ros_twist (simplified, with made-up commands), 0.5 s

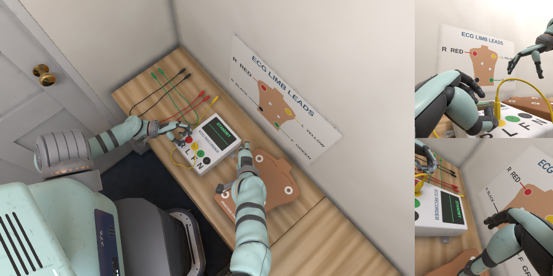R 452 198 152, 6 16 -99, 32 93 17, 81, tips 13 -10 103, 18 89 104, 3 90 105. L 297 333 90, 63 -66 -41, -74 -35 -57, 10, tips 15 -23 91, 14 -55 92, 6 -37 62. Base. Camera 317 -25 1056, 5 34 -94, 97 -23 -3

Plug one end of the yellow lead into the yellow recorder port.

right_twist: {linear: {x: 0.000, y: 0.000, z: 0.000}, angular: {x: 0.00, y: 0.00, z: 0.00}}
right_gripper: {position: 0.081}
right_thumb: {thumb_x: 0.000, thumb_y: 0.000, thumb_z: 0.000}
right_index: {index_x: 0.000, index_y: 0.000, index_z: 0.000}
right_middle: {middle_x: 0.000, middle_y: 0.000, middle_z: 0.000}
left_twist: {linear: {x: -0.004, y: 0.003, z: 0.010}, angular: {x: 0.81, y: -0.63, z: -0.55}}
left_gripper: {position: 0.010}
left_thumb: {thumb_x: 0.000, thumb_y: 0.000, thumb_z: 0.000}
left_index: {index_x: 0.000, index_y: 0.000, index_z: 0.000}
left_middle: {middle_x: 0.000, middle_y: 0.000, middle_z: 0.000}
cmd_vel: {linear: {x: 0.000, y: 0.000}, angular: {z: 0.000}}
